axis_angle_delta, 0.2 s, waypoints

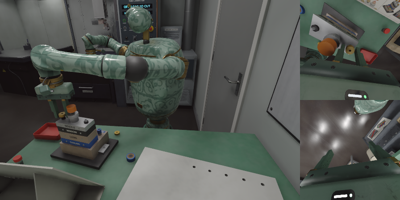R 294 -362 186, 0 0 -100, 0 100 0, 110. L 609 154 186, 0 0 -100, 81 -59 1, 31. Base. Camera 659 780 497, -54 -72 -44, -79 61 -2

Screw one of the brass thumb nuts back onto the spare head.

right position: 0.0 0.0 0.0
left position: 0.0 0.0 0.0; rotation: 0.00 0.00 1.00 28.5
base: 0.0 0.0 0.0
